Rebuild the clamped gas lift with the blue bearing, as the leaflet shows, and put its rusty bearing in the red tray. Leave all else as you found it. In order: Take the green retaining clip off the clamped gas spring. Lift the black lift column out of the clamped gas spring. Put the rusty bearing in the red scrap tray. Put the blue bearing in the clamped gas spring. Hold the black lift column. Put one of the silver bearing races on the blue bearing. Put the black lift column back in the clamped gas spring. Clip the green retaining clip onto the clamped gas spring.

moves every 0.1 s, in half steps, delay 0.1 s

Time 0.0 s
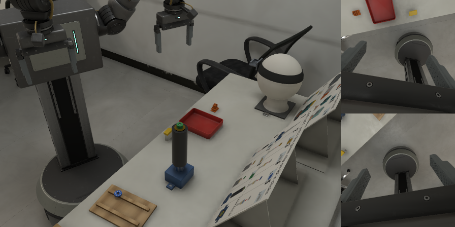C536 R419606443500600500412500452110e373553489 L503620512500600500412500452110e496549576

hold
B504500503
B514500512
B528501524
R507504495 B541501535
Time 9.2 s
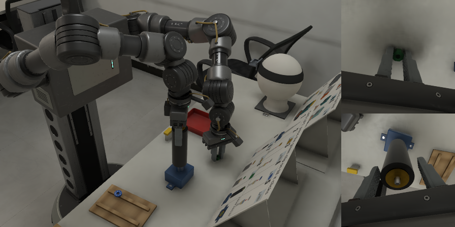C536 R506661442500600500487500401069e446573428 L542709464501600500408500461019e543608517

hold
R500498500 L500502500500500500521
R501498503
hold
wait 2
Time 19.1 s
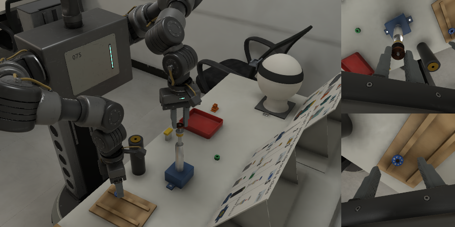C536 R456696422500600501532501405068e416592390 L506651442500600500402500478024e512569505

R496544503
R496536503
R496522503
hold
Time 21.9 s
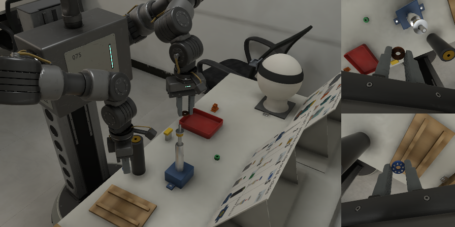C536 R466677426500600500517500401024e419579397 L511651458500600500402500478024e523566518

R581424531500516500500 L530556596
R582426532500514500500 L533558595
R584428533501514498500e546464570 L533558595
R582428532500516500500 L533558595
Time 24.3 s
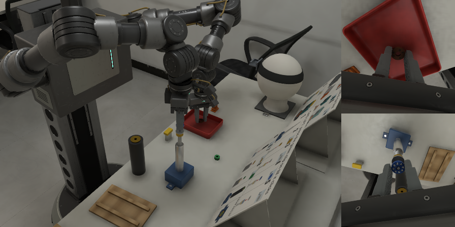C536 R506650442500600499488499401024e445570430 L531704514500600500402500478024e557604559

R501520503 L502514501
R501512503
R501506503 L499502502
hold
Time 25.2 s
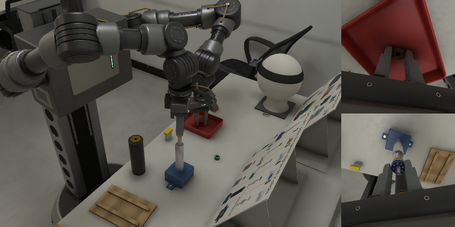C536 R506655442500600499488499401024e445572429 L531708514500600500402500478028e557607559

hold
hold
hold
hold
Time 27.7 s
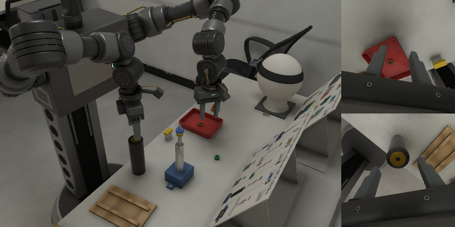C536 R470663451500600500531500405068e428570411 L535679488500600500402500478042e549588544

R500544500
R499562502e528538494 L500500500
R502564501e530540495
R501558503e527538496
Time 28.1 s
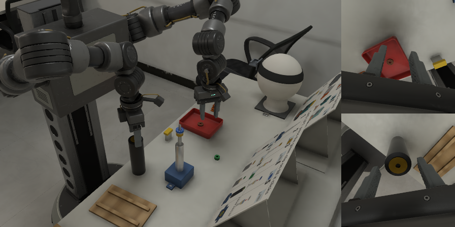C536 R470673452500600500531500405068e432574410 L535679488500600500402500478042e549588544

R501542503e520530496
R499524502e509516496
hold
hold
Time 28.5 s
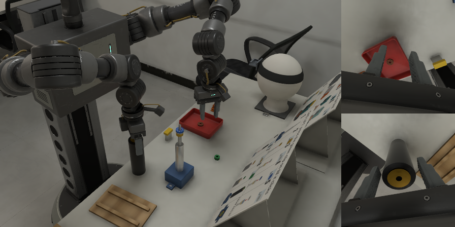C536 R470680452500600500531500405068e436581410 L535679488500600500402500478042e549588544

hold
R500498500500500500460
R500498500500500500460
R500500500500500500460
R500500500500500500460
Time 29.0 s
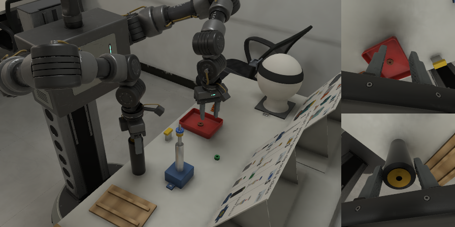C536 R470680452500600500531500405050e436581410 L535679488500600500402500478042e549588544

R500500500500500500490
R500500500500500500490
R500500500500500500490
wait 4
R500488500
R500476500
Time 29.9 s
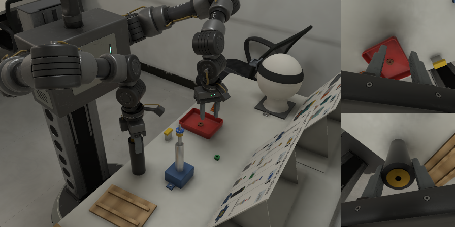C536 R470680452500600500531500405050e436581410 L535679488500600500402500478042e549588544

R500464500
R499460502
R499464502
R500474500
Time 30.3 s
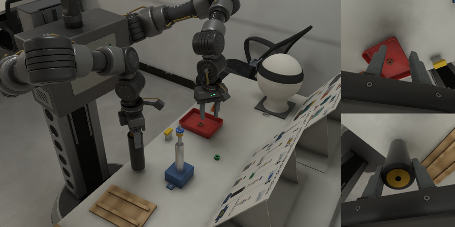C536 R470673452500600500531500405050e434577410 L535679488500600500402500478042e549588544

R500486500
hold
hold
hold
R499478497 L482500491500502500500
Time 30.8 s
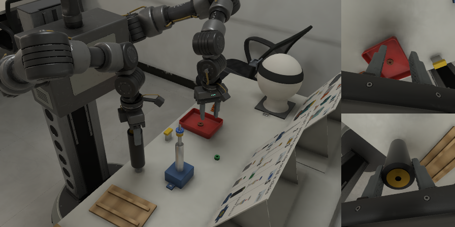C536 R470671452500600500531500405050e432575410 L535679488500600500402500478042e549588544

R498454490 L462502479500506500500e487494467
R495430475 L437506464500510500500e479494445
R490418457501500498500e436450493 L419506455500514500500
R488416438e426452487 L411508451500516500500
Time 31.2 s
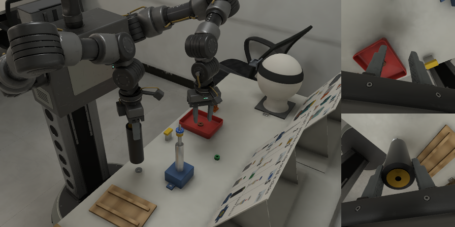C536 R469662449500600500531500405050e427570410 L527680483500600500402500482042e547587538

R487420424e425460485 L405508448500516500500
R486430417e429470485 L406510446500516500500
R486434412 L406508446500516500500
R485438410 L405508448500516500500
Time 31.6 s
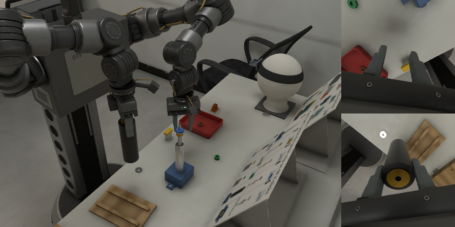C536 R467646433500600500531500405050e413562407 L508682473501600500400501494042e539587522

R483440409e446472504 L405508448499516502500
R486446417e455464518 L405510448499514502500
R487450427e466468519 L405514448500514500500
R491460442 L409524450500516500500
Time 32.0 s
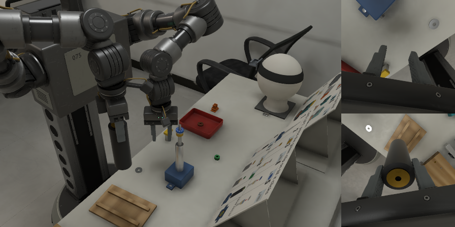C536 R464635416500600501531501405050e401557407 L488684462500600500400500504042e528588506

R491470455 L416534453500516500500
R496482476 L432548462499516502500
R500492491 L449554472499514502500e454534457
L471554486498512499500e470534470
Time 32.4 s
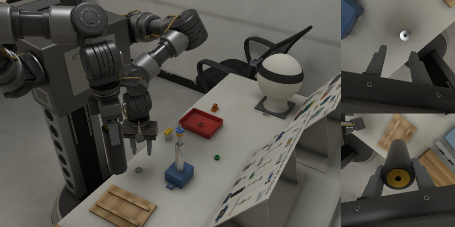C536 R462630408500600500531500405050e398554409 L473692453500600501401500515042e514594492

L486546493498510499500e485530481
L495528497
hold
hold
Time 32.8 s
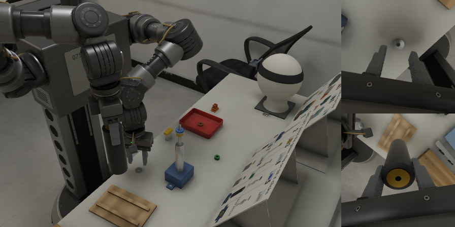C536 R462630408500600500531500405050e398554409 L470700452500600500402500521042e510600487

L501500503
hold
hold
L500520500
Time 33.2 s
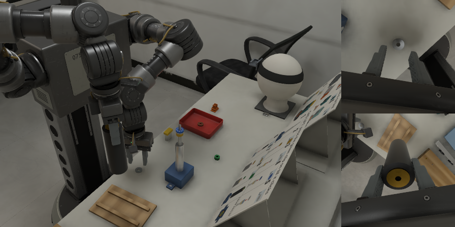C536 R462630408500600500531500405050e398554409 L470700452500600500402500521042e510600487

L500540500
L499550502
L500540500
L498524499
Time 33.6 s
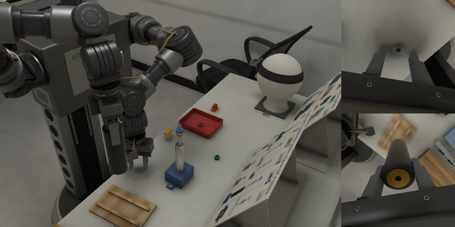C536 R462630408500600500531500405050e398554409 L470707452500600500402500521042e510605486

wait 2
L499500502
hold
L499500502500500500477
hold
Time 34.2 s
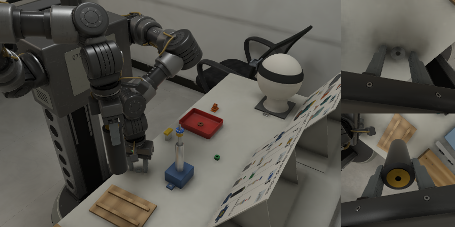C536 R462630408500600500531500405050e398554409 L470709452500600500402500521042e510608485

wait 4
L500500500500500500492
hold
hold
L500478500500498500500
